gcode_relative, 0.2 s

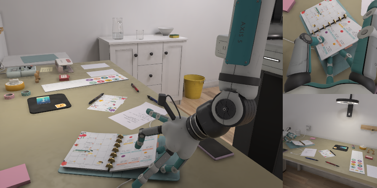R 527 116 52, 41 -61 -68, -76 18 -63, 60, tips 0 -38 146, 112 -36 130, 23 31 146, -22 30 146, -112 -37 130. Camera 774 603 418, -38 -85 -35, -91 41 1

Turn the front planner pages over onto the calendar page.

G91 G1 X3.7 Y-5.4 Z1.0 A-0.3 B0.2 C-8.5 S59.5
